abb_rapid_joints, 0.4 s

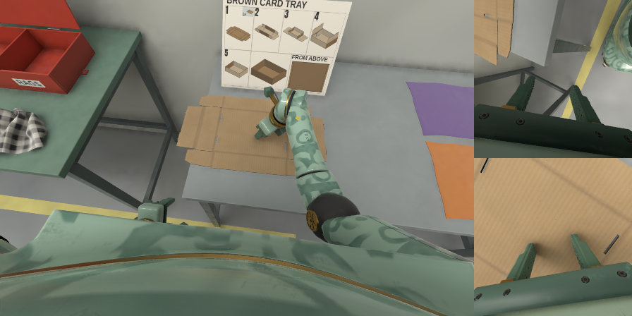R joints 31 -13 -9 66 155 92 120, 537 -42 798, 23 24 -94, 72 -70 0, 60. L joints -32 40 -36 142 3 -85 -9, 206 205 840, 51 0 -86, -86 -1 -51, 60. Torso joints 384. Base. Head 7 63. Camera 113 8 1400, 45 5 -89, 12 -99 0
T_ROB_R: MoveAbsJ [30.7,-13.5,-9.2,66.0,155.1,92.1,119.7], vmax, fine, tool0;
T_ROB_R: g_MoveTo 59.9;
T_ROB_L: MoveAbsJ [-32.0,39.8,-36.0,141.9,2.9,-84.8,-9.4], vmax, fine, tool0;
T_ROB_L: g_MoveTo 60.1;
Set_torso [383.6];
Set_base [0.0,0.0,0.0];
Set_head [6.9,63.0];

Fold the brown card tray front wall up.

T_ROB_R: MoveAbsJ [28.2,-12.1,-13.6,69.4,156.3,93.2,122.6], vmax, fine, tool0;
T_ROB_R: g_MoveTo 60.1;
Set_base [-0.1,0.0,0.0];
